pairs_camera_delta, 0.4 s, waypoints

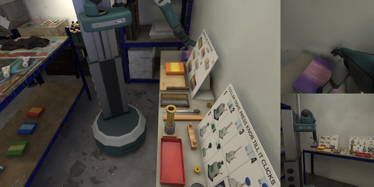R 421 -357 1437, 12 50 86, 98 7 -18, 96, tips 15 -35 107, 21 128 108, 4 129 109. Base. Camera 735, -6 -77 -64

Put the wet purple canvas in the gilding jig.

position x=-2 y=+20 z=+22 rotation rx=+0.2 ry=-0.1 rz=-0.1 thumb thumb_x=+0 thumb_y=+0 thumb_z=+0 index index_x=+0 index_y=+0 index_z=+0 middle middle_x=+0 middle_y=+0 middle_z=+0 | base forward=+0 left=+0 turn_left=+0.0
